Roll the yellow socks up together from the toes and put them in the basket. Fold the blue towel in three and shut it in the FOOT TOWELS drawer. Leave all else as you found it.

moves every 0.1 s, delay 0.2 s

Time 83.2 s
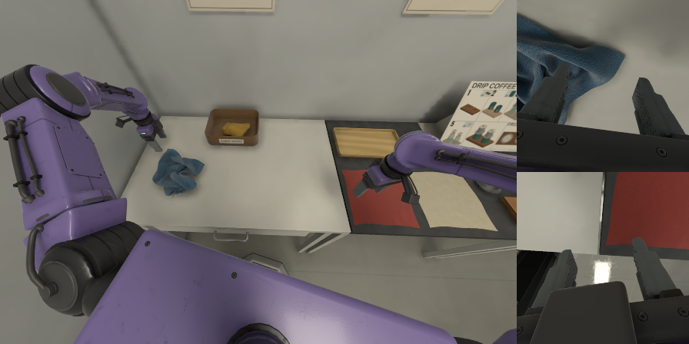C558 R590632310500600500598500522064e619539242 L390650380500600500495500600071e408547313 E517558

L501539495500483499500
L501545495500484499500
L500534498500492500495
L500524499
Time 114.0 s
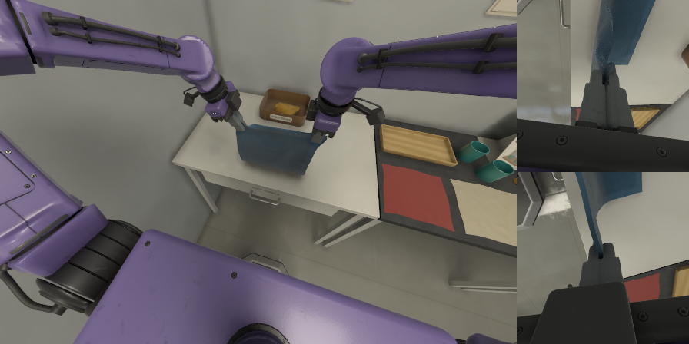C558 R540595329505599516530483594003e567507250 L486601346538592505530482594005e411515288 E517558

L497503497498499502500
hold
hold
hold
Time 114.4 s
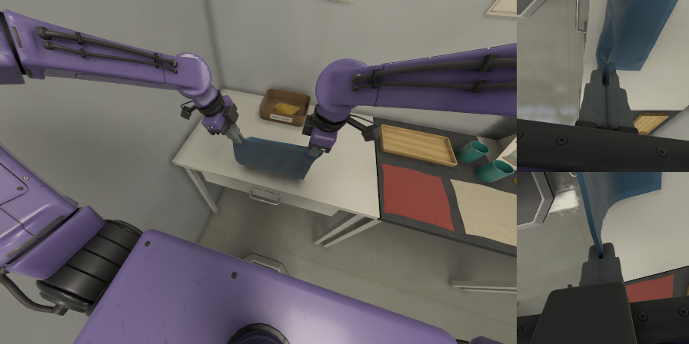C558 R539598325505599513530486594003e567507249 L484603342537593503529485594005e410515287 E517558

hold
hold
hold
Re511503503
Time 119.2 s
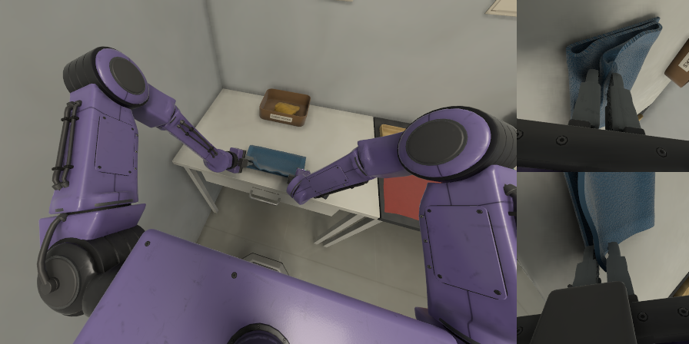C558 R544660342520574564522433571013e564545285 L491660363551570549523433571015e435544321 E517558

R497493492 L499493493
R495490484 L495490485
R494489477499501500503 L493489476
R496487475497501501500 L491490469500499501500e499485493
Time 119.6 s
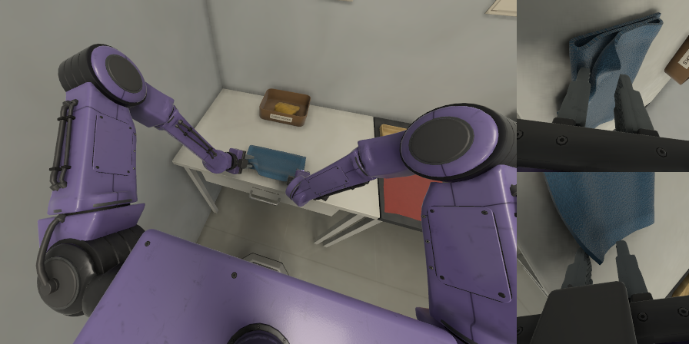C558 R543659339520574564522433571030e563543284 L491659361552570549522433571030e435543320 E517558

R503486478491500502517 L492491463499497503500
R515482484481500505500 L492494455496495508500
R522480490474500507510e523466475 L496498449495493512500
R522479495473501509500e530476478 L503503450495492513500
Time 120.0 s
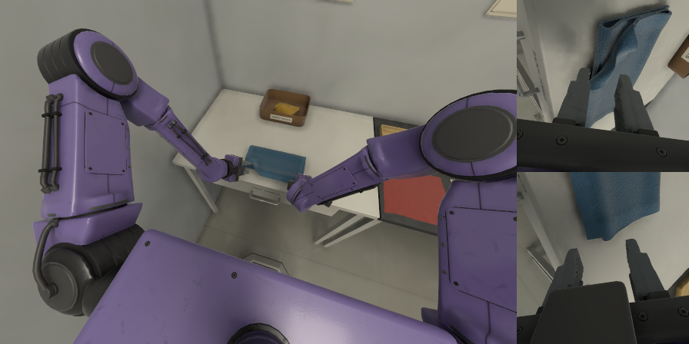C558 R543654331520579558524439575050e564537281 L488655349549572550522434572030e436537318 E517558

R516482499476500510500 L513509455497492512503
R511487502480500508500 L524516464499492511500
R509492503483500507500 L533523469501493509503e568519486
R508495502484500505500 L538528474502494508500e550531496
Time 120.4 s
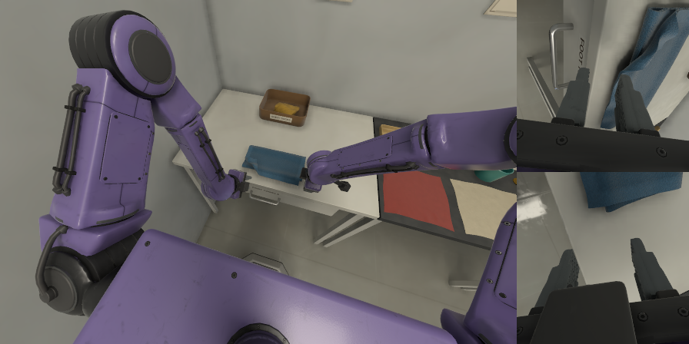C558 R550647329510595530529469590060e575528274 L490657332532580550524442578033e456530312 E517558

R505496502485500505500 L536532478502495507500e530541508
R502496502488500504500 L529538486501496505500e513550519
R501498502491500503500 L521545494e504557522
R501499501492500502500 L516551501e500561520
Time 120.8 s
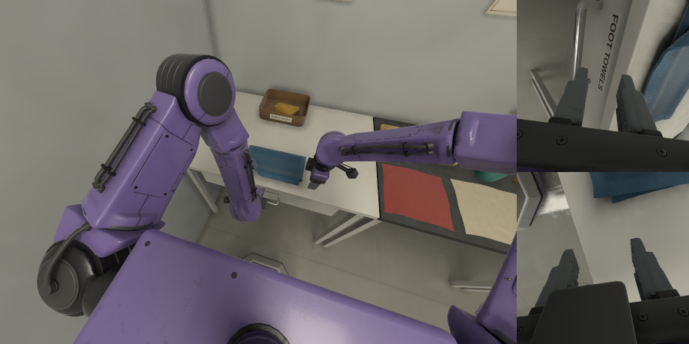C558 R552644330503599510531490595060e588535273 L503667322519582554524442578034e476540309 E517558

R500500500494500502500 L512547504e497555515
L506529503e494534510
R500500499499500501500
hold
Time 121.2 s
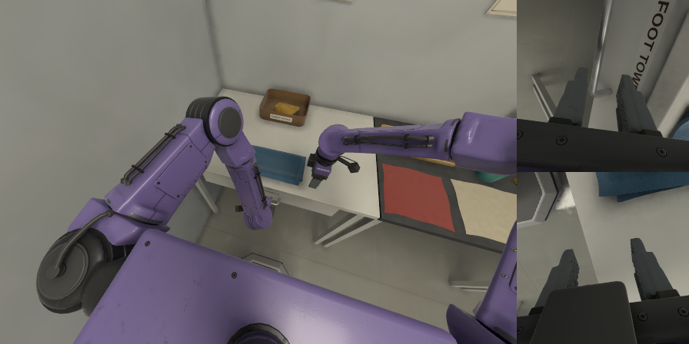C558 R553644329500600500531500595060e591539274 L509686322517582555524443578034e477564317 E517558

hold
hold
L502509506500500501500
L503518511
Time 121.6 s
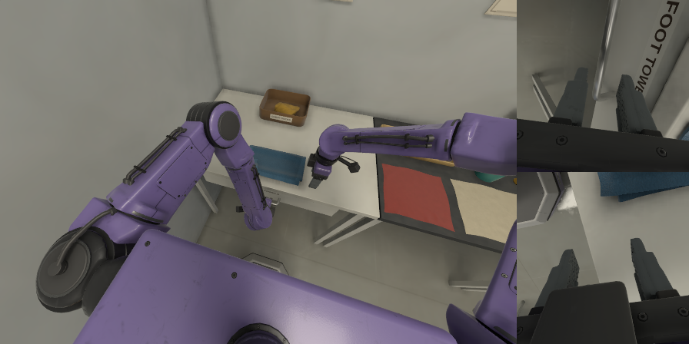C558 R553644330500600500531500595060e592540274 L509686322518582555524442578034e477565318 E517558

L504524515
L504523514500500500492
L503516510
L501508505
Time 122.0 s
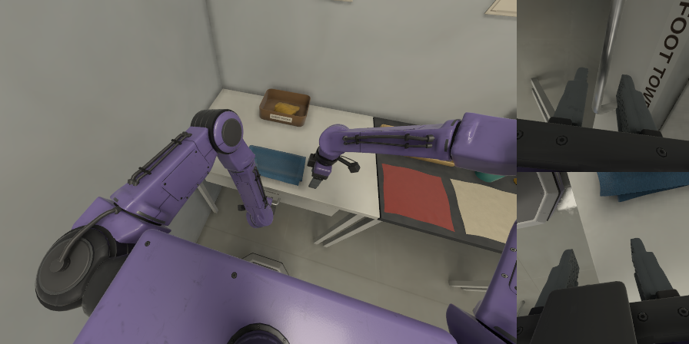C558 R553644330500600500531500595060e592539274 L510693326517582555524443578034e477569318 E517558

L501502501
hold
hold
L500500500500500500474
hold
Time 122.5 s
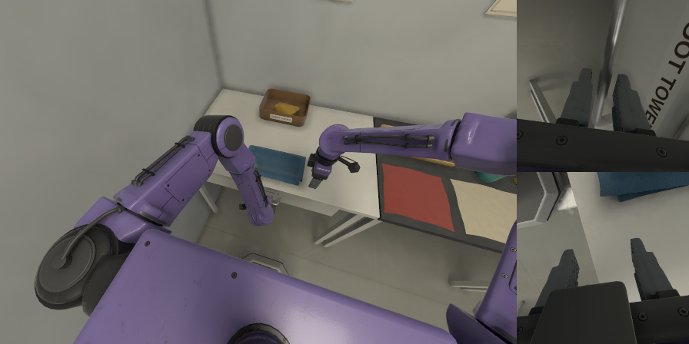C558 R553644330500600500531500595060e592539274 L511696328517582555524443578026e477573318 E517558

hold
hold
L500500500500501501500
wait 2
L497500492
L494501483
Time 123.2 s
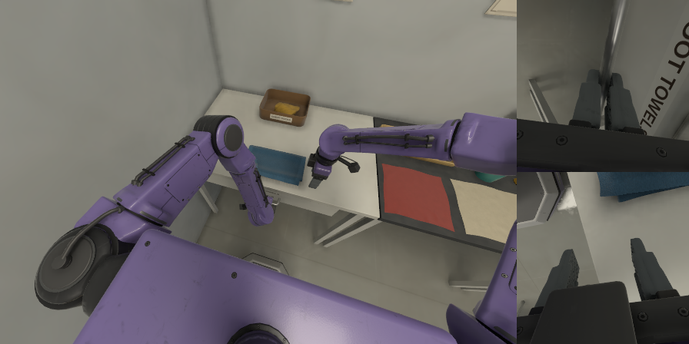C558 R553644330500600500531500595060e592540274 L511696328517582555524443578012e477573318 E517558

R500499500 L490501469499502501500e505504497
L487501458497502502500e498507501
L484501451495502503500e495511502
L483501447494501503500e500511499
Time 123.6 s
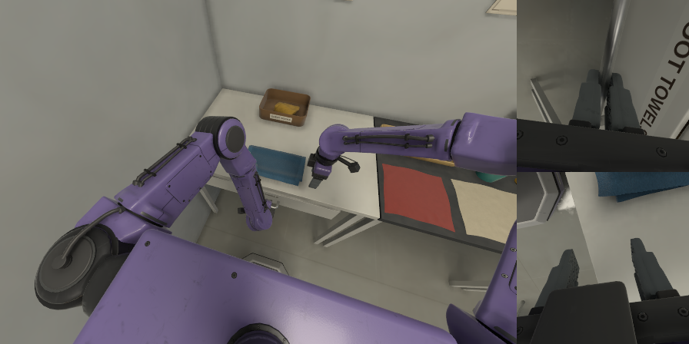C558 R552644329500600500531500595060e591539273 L509696322517581555524442578012e478573316 E517558

L482501445494501503500e504510497
L481502443494501503500e501516498
L481502443494501504500e501517498
L481502443494501504500e505518495
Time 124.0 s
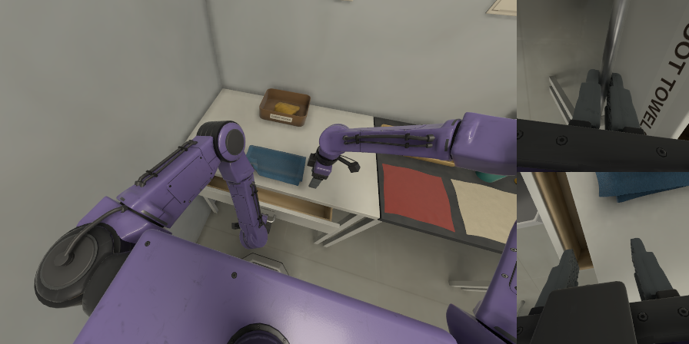C558 R553644329500600500531500595060e591539274 L503696302516585550525447581012e478578316 E517558

L481502445494501504500e501522496
L481502447494501504500e500523496
L482502451494501504500e499524495
L484502456495501504510e497525495
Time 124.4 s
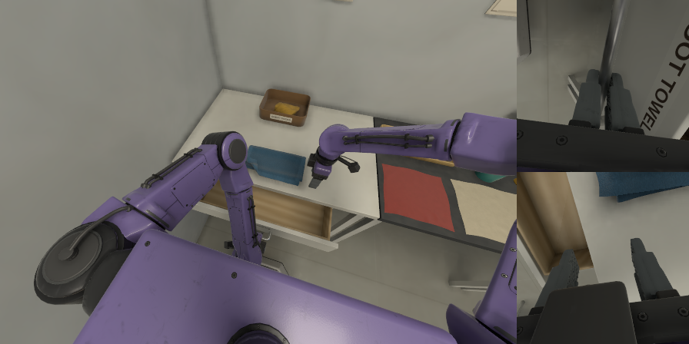C558 R553644330500600500531500595060e591539274 L498696286515588546526452584012e479584315 E517558

L487501467496502503500e496520496
L492500480497501502512
L495498488497501502500
L496494491496501502500
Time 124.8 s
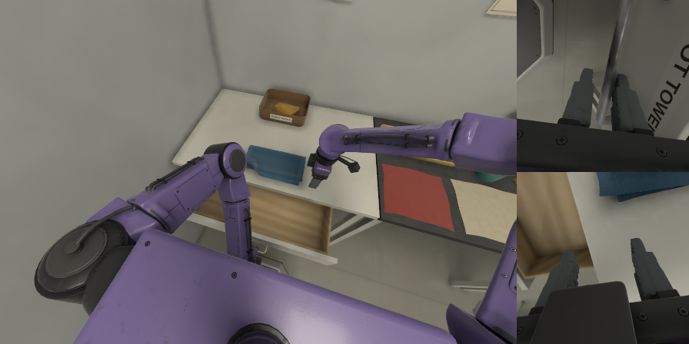C558 R553644330500600500531500595060e592540274 L494696273514590542527456586030e478592314 E517558

L497484488493501501500
L499476484488502499500
L505473482479503494500
L512475486473504489500
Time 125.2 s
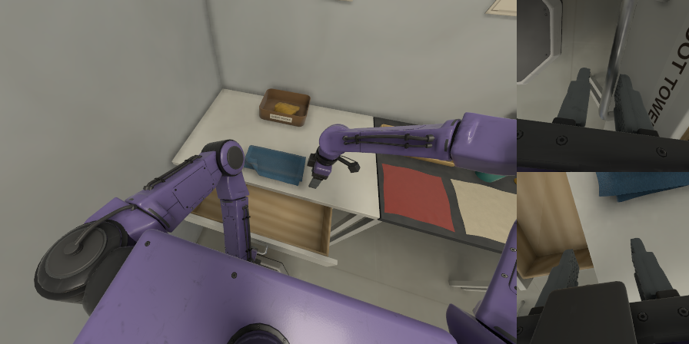C558 R553644330500600500531500595060e591539274 L493693270513592536528462588028e476591315 E517558

L517476489469504485500e422477526
L520473491468504484500e420477518
L525465494467502486500
L530457500467500489503
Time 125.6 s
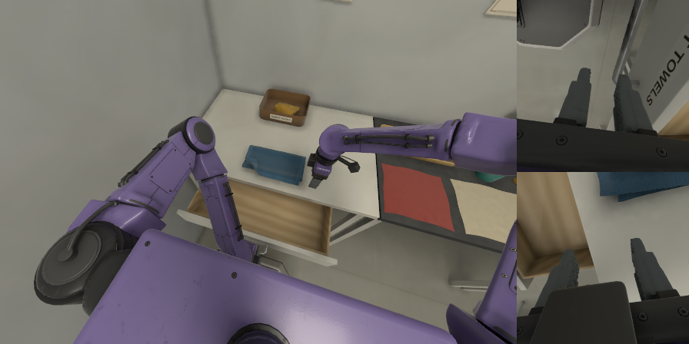C558 R553644330500600500531500595060e592539274 L497683265526596503529489595028e458582324 E517558

L524458517475499495500
L513465536486499500505
L499475554497500504500
L489481566504500507504
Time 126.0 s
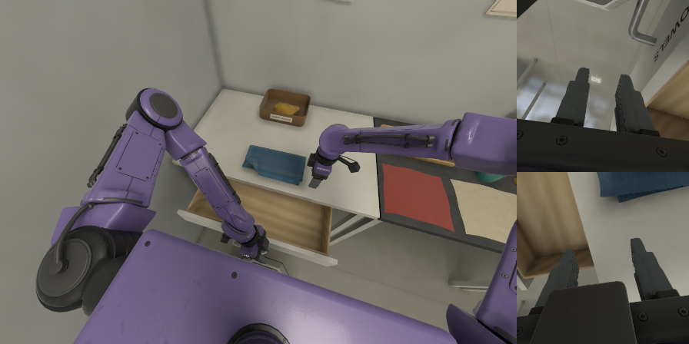C558 R553644330500600500531500595060e592539274 L506669268536588469530520593037e442566327 E517558

L484483572509500509500
L482483573510501510505
L481484572510502510500e543472455
L480485572509502510505e522486474
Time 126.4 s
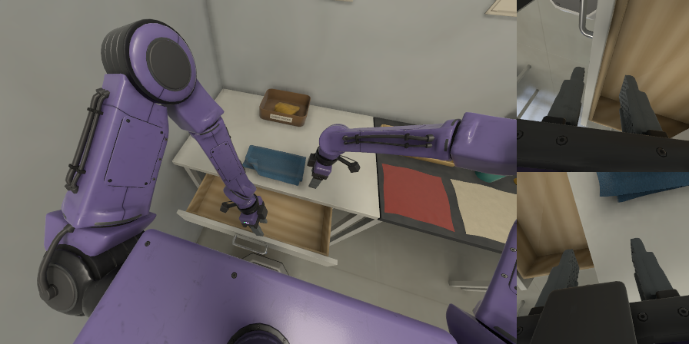C558 R553644330500600500531500595060e592539274 L502661292529592474529518594046e463532311 E517558

L480485572509502510500e506494490
L480485572509502510505e500498498
L480484571510502510500e499501502
L481485570510501510504e500505505
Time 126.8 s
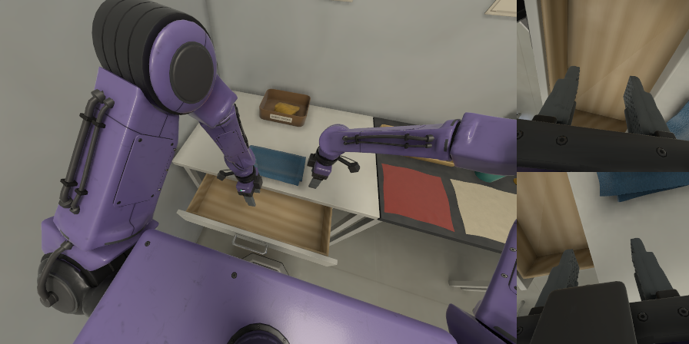C558 R553644330500600500531500595060e592540274 L495656319516597484529511595056e474524299 E517558

L481485570510501510500e499508509
L482486567509501509500e500511510
L488490546506501506500e501508507
L495496521503501503500
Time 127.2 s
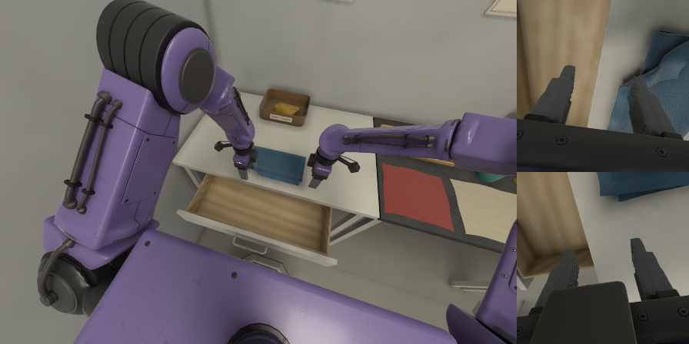C558 R553644330500600500531500595060e592540274 L488649345503600496530503595060e473525300 E517558

hold
hold
hold
hold
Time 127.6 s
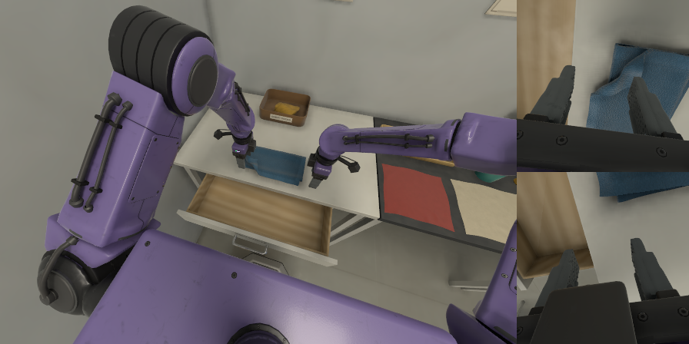C558 R553644330500600500531500595060e592540274 L486647354499600500531500595060e474527302 E517558

hold
L511512507492507503500e499521518
L521523515484514506500e503544531
L523530518482516508500e505557534
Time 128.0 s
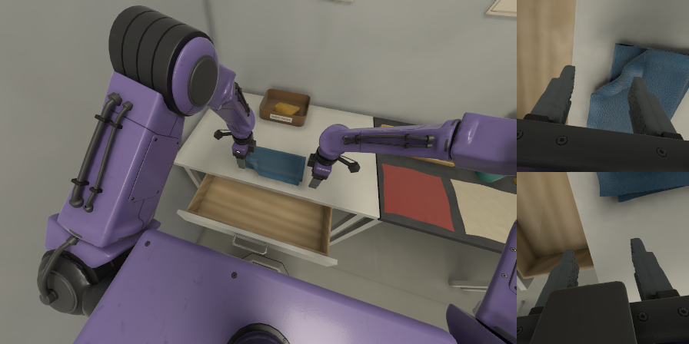C558 R553644330500600500531500595060e592540274 L486648354499600499531501595060e474527302 E517558

L517531514486512506500e507554525
L507528506492507503500
L499523498
L489513491
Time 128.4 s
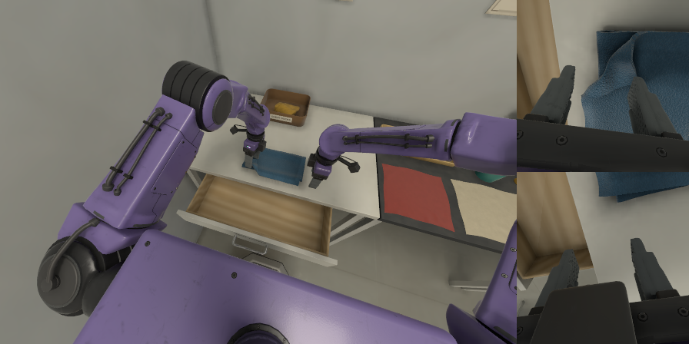C558 R553644329500600500531500595060e591539273 L493659359489597480547523585060e475545312 E517558

L481506486
L477501484
L476501483
L476501483
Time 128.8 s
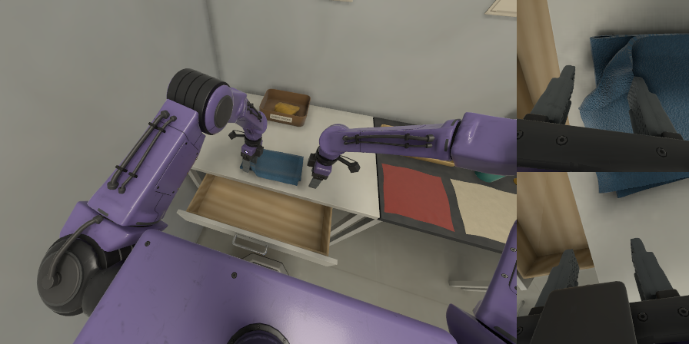C558 R553644330500600500531500595060e592539274 L489663356488597479548524584060e475549315 E517558

L476502483
L476503483
L476504483
L476503483
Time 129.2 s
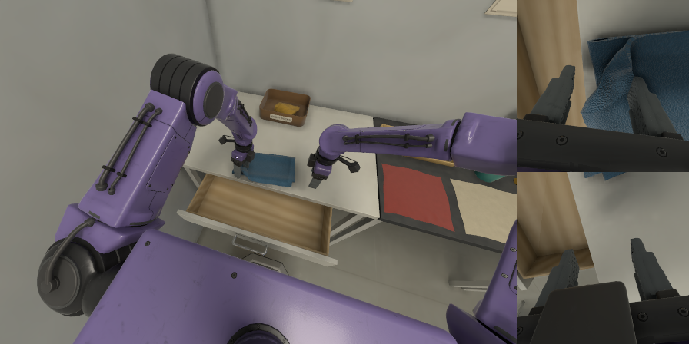C558 R553644330500600500531500595060e592540274 L480664350489597479548524585060e472543314 E517558

L478500484500500500500
L485489491505500498500
L497478502509498495500e494473486
L514474515511494495500e500477485
